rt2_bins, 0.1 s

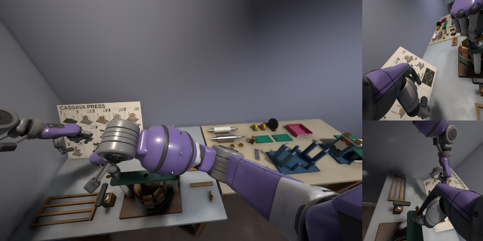R 387 134 219, 0 -1 -100, 66 75 0, 5, tips 16 31 125, 16 59 126, 6 44 69, -10 41 60. L 551 280 202, 0 0 -100, -50 87 0, 21, tips 17 -22 106, 17 -72 108, 6 -44 74, -10 -40 66. Base. Camera 138 -25 606, 73 -22 -65, -29 -96 0

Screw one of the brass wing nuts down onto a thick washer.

0 128 128 128 127 129 128 255 128 128 128 128 128 128 128 128 128 128 128 128 128 128 128 128 128 128 199 128 128 128 128 128 128 128 128 128 128 128 128 128 128 128
